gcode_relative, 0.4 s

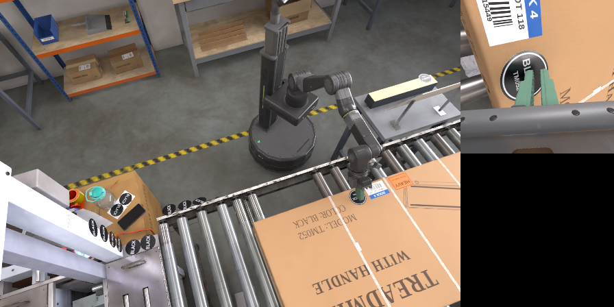R 723 -463 892, 49 -27 -83, 72 -41 56, 9. Base. Camera 663 -1189 2158, -38 34 -86, 74 67 -6

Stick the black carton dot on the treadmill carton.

G91 G1 X-16.2 Y9.2 Z2.1 A0.0 B0.0 C0.0 S12.0
